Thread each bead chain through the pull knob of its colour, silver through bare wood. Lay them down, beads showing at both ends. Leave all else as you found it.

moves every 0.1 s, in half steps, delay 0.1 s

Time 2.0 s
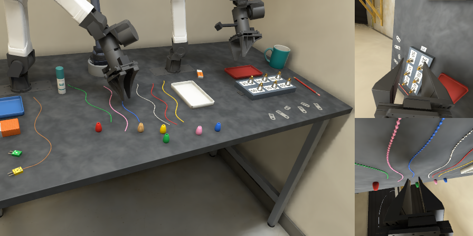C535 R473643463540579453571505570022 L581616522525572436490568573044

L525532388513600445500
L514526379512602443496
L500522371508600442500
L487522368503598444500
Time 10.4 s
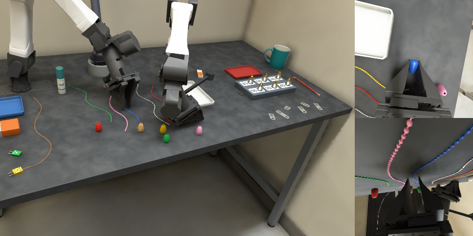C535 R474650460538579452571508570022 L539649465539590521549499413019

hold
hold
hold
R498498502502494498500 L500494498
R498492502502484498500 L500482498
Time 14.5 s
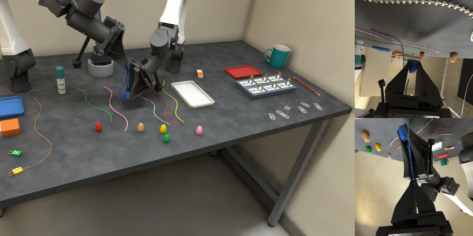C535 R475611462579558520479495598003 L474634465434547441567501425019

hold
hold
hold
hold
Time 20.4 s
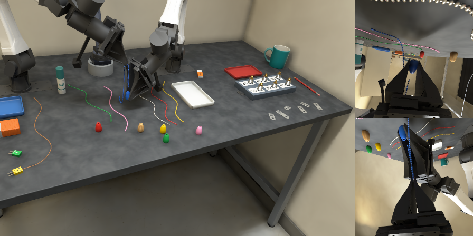C535 R475611462579558520479495598003 L474633466433546441567501425019

L499494510
L499496506502502500500
hold
hold
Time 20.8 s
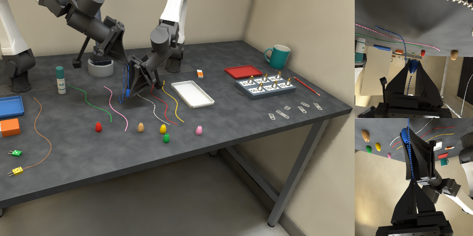C535 R475611462579558520479495598003 L474632467433547442566502425019

L500496500500500500500
L502492500498498500500
L502484500496498500500
L502480498494498499500
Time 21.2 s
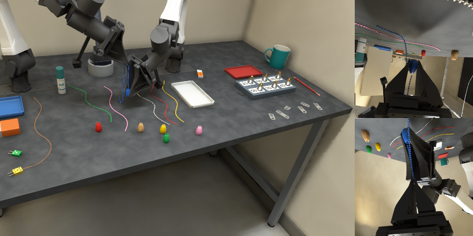C535 R475611462579558520479495598003 L474631467433546441567501425019

R500508500 L504484500
R502518498 L506490499
R509536495 L510494497
R513550489 L515494493
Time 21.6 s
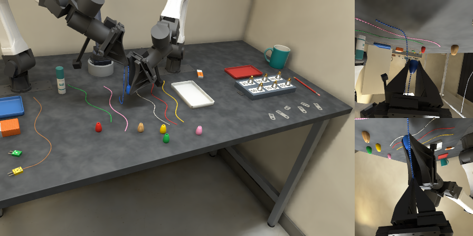C535 R475613462579558520479495598003 L475628467434545440567500426019

R515558487 L517496492
R513556487500498498500 L517498492
R511546489 L513500493
R509530495 L509500495
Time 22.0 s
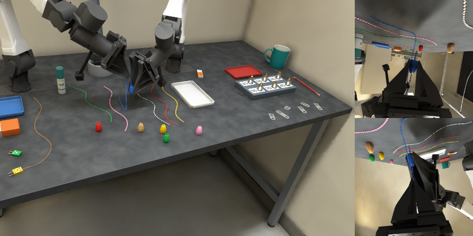C535 R477623460579558520479494598003 L478628465434545440567499426019

R506514499
R504506498
hold
hold
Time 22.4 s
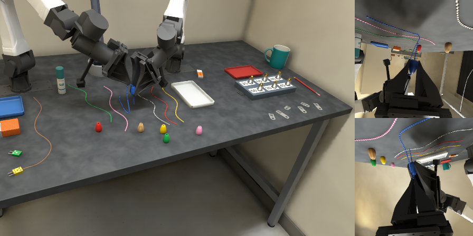C535 R478626459579558520479494598003 L479627464434545439568499426019

hold
R502500500500498498507
hold
R502498500
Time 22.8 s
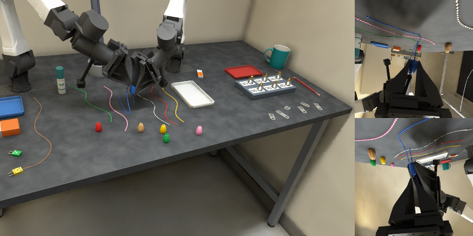C535 R478626459579558521479494598010 L479627464434545439568499426019

hold
R500496500498500500500
R482492496498508502500
R459486484499522506500 L500504502500502498500
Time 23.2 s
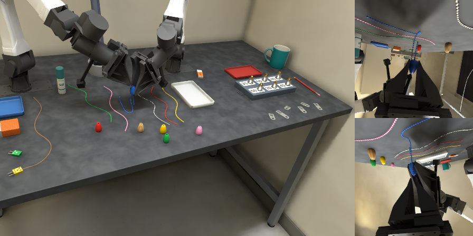C535 R477626459579558519480495598010 L479627464434545439568499426019

R436486460501540512500 L500508502506508484500
R421494428502556518504 L504512502513514465500
R422508390502568522500 L508520501522524438500
R431524363504574524504 L512530503530534415500
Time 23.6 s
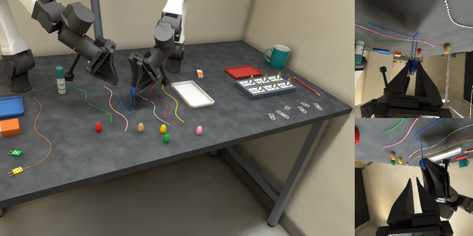C535 R465624447576565494512494599014 L479629464440561448560492421019

R442534348504576524500 L516538504536540397500
R450536348504574522504 L522542506539544389500
R457534363504566520500 L525546506539546387500
R465528388502554518500 L530548505539544389500
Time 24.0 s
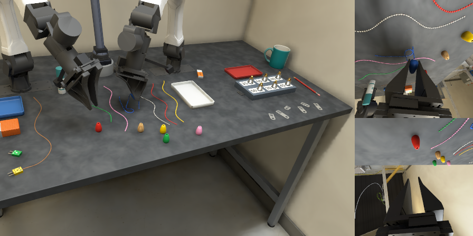C535 R456630419556575464557497582021 L483637465486597478526482405019

R476520421503538512500 L533544493536542397500
R485512452501524508500 L534536481531536413500
R492506477 L533528469522526436500
L530522465514516459500
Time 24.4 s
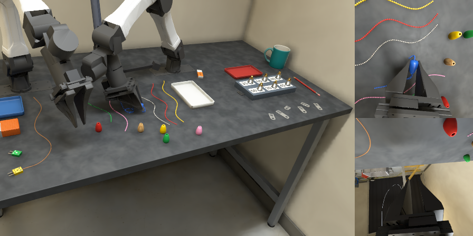C535 R452633408543578455571501571021 L489644462539592494496495400019

L526520464506508478500
L521518466
L515514473
L510508483
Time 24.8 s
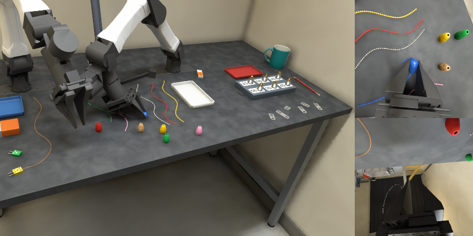C535 R452633408543578455571501571021 L492648456547588495492498400019

L505504490
hold
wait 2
L502502496500502500500
L502504496498502500500
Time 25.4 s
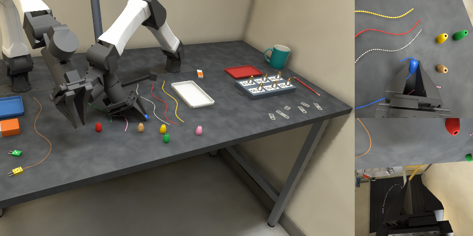C535 R452633408543578455571501571021 L493648455547588495493498400019

L500506498496502502500
L498508498496500502522
L498508498498500504500
hold
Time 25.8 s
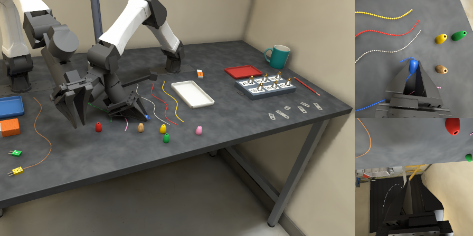C535 R452633408543578455571501571021 L493648453548587491491494401036

hold
L497508508
L495504508
R500502498 L495500508
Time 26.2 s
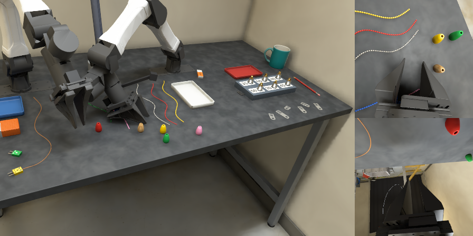C535 R452633408543578455571501571021 L493648453547588491491495401041

L493490507
R502500500 L492478503501494506500
R515498512500496500500 L490466499489476527500
R532500525500490500500 L488458495475454552500
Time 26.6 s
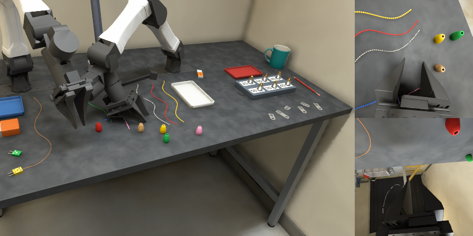C535 R453633408544578456571501571021 L492646454545589493494495400041

R552502539500482500500 L489452487465436571500
R564504546500478500500 L492452479460428581500
R556502542500482500500 L495462471460426582500
R543500530500486500500 L497474466460426581500
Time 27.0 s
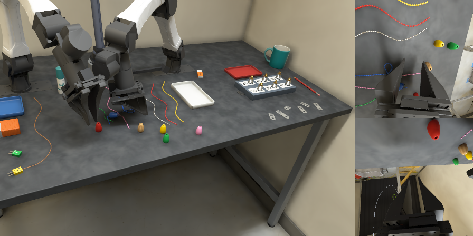C535 R462633415549578461562501579021 L491637451506598482539481410041

R527498517 L500486462462432577500
L501492464463438573500
L503496470470448561500
L504498478475458548500
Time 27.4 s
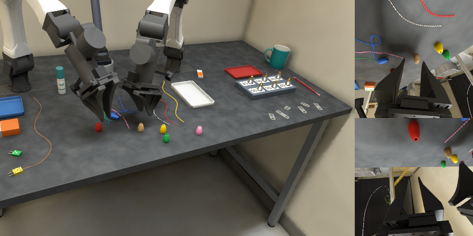C535 R467633418551578464558501582021 L491635444474585455580493440041

L503500486485472533500
L501500494490484519500
hold
hold
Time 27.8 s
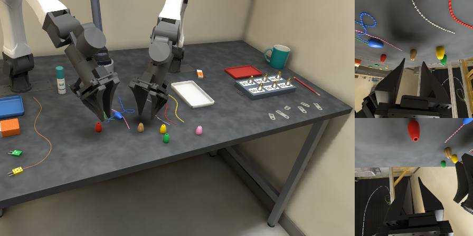C535 R467633418551578464558501582021 L492636442468575442589504455041

L498496498
hold
hold
hold
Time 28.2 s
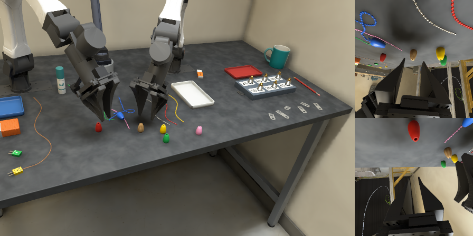C535 R467633418551578464558501582021 L492636442468575442589504455041

hold
hold
hold
hold
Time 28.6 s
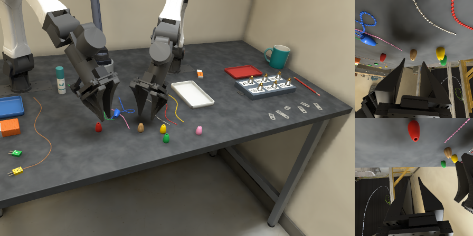C535 R467633418551578464558501582021 L492636442468575442589504455041

hold
hold
hold
hold
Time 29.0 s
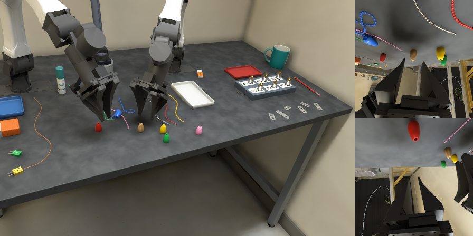C535 R467633418551578464558501582021 L492636442468575442589504455041

hold
hold
hold
hold
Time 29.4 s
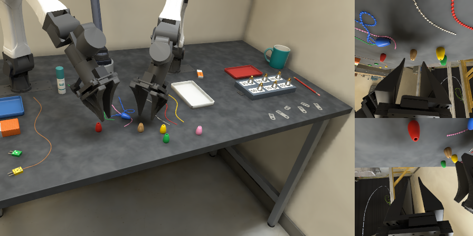C535 R467633418551578464558501582021 L492636442468575442589504455041

hold
hold
hold
hold
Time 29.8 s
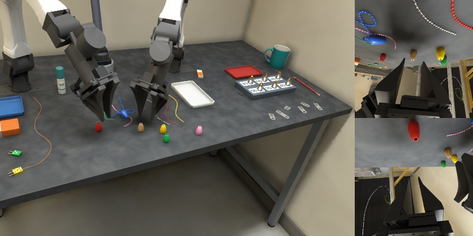C535 R467633418551578464558501582021 L492636442468575442589504455041

hold
hold
hold
hold
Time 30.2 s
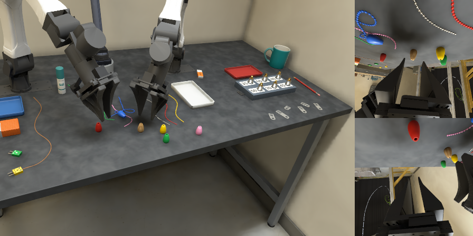C535 R467633418551578464558501582021 L492636442468575442589504455041

hold
hold
hold
hold
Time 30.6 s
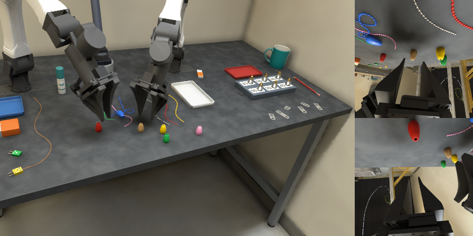C535 R467633418551578464558501582021 L492636442468575442589504455041

hold
hold
hold
hold
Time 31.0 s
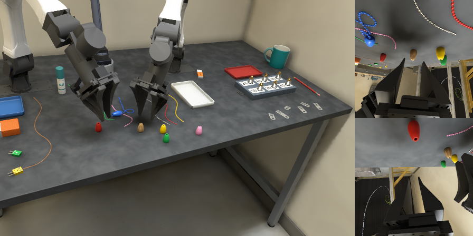C535 R467633418551578464558501582021 L492636442468575442589504455041

hold
hold
hold
hold
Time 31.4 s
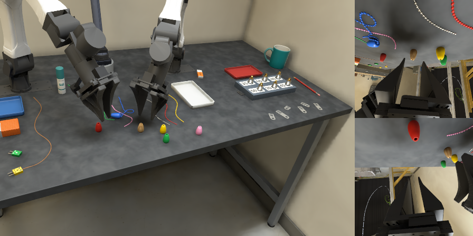C535 R467633418551578464558501582021 L492636442468575442589504455041

hold
hold
hold
hold
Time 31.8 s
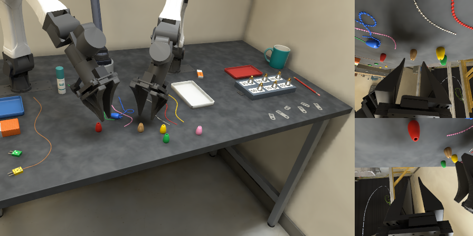C535 R467633418551578464558501582021 L492636442468575442589504455041

hold
hold
hold
hold
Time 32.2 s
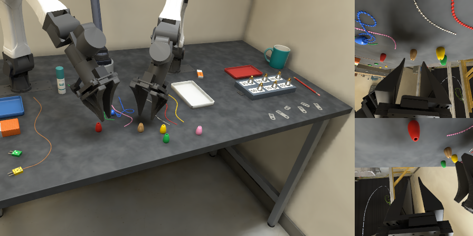C535 R467633418551578464558501582021 L492636442468575442589504455041

hold
hold
hold
hold
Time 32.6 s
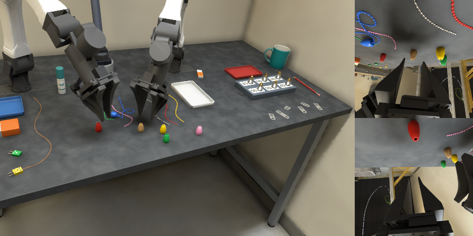C535 R467633418551578464558501582021 L492636442468575442589504455041

hold
hold
hold
hold
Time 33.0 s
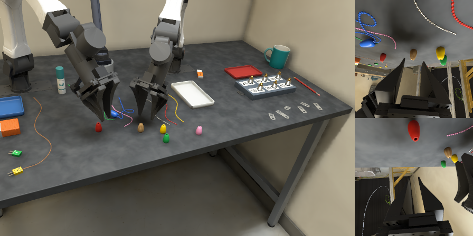C535 R467633418551578464558501582021 L492636442468575442589504455041

hold
hold
hold
hold
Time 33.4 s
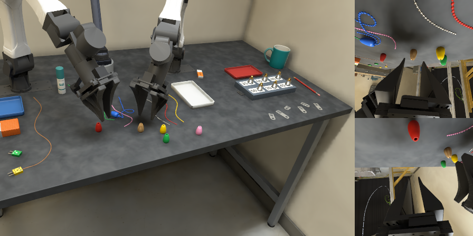C535 R467633418551578464558501582021 L492636442468575442589504455041

hold
hold
hold
hold
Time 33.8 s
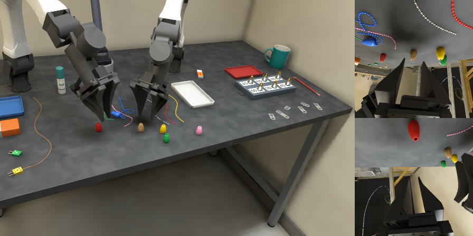C535 R467633418551578464558501582021 L492636442468575442589504455041

hold
hold
hold
hold
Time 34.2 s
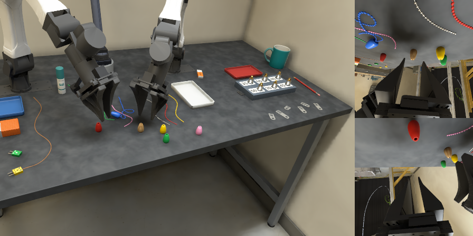C535 R467633418551578464558501582021 L492636442468575442589504455041

hold
hold
hold
hold
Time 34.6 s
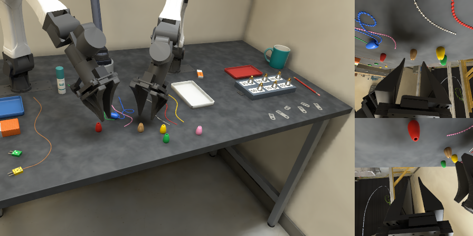C535 R467633418551578464558501582021 L492636442468575442589504455041

hold
hold
hold
hold
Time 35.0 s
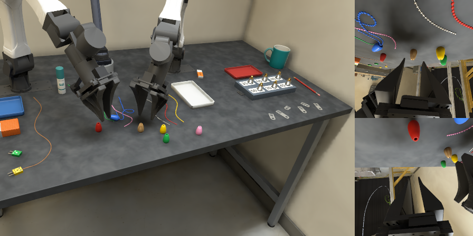C535 R467633418551578464558501582021 L492636442468575442589504455041

hold
hold
hold
hold
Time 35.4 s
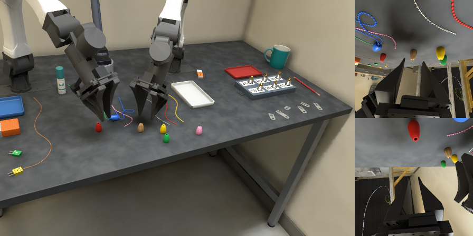C535 R467633418551578464558501582021 L492636442468575442589504455041

hold
hold
hold
hold
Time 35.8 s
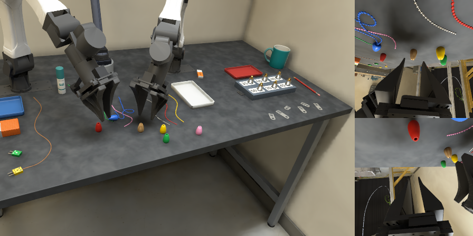C535 R467633418551578464558501582021 L492636442468575442589504455041

hold
hold
hold
hold
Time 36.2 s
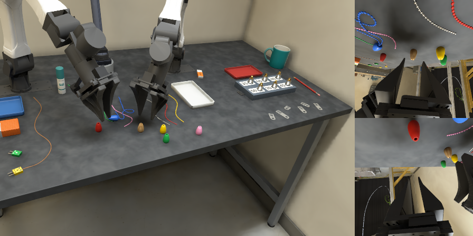C535 R467633418551578464558501582021 L492636442468575442589504455041

hold
hold
hold
hold
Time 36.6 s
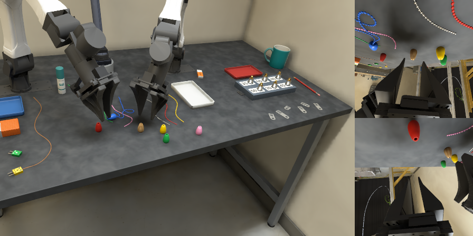C535 R467633418551578464558501582021 L492636442468575442589504455041

hold
hold
hold
hold
